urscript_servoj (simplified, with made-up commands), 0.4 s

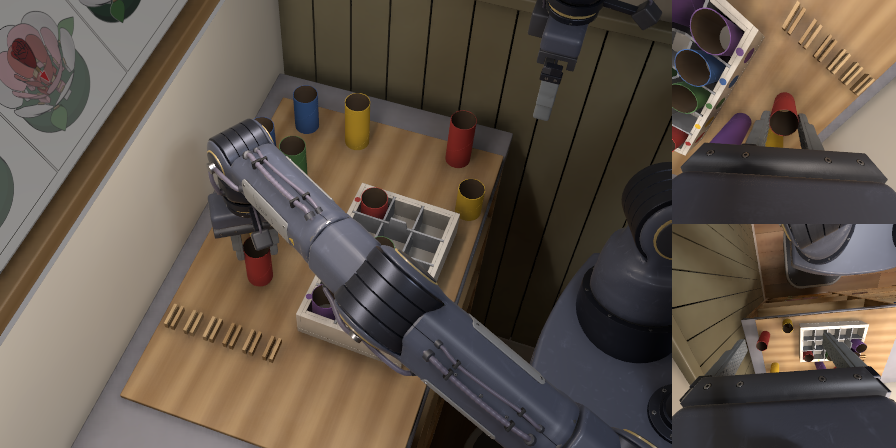R joints -16 -19 -1 104 -20 99 13, 260 -273 331, 0 0 -100, 1 100 0, 110. L joints -20 68 13 44 -30 80 -24, 608 -33 91, 0 0 -100, 85 52 0, 39. Torso joints 500. Base. Camera 235 605 1183, 21 -54 -82, -94 -34 -1
right: servoj([-0.2708, -0.3262, -0.0127, 1.8092, -0.3456, 1.7343, 0.2223])
right: rq_move(0)
left: servoj([-0.3567, 1.1830, 0.2236, 0.7657, -0.5254, 1.3945, -0.4223])
left: rq_move(165)
set_torso([0.500])
set_base([0.000, 0.000, 0.0000])

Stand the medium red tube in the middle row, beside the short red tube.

left: servoj([-0.4386, 1.1014, 0.2334, 0.7263, -0.4994, 1.5295, -0.3880])
left: rq_move(177)
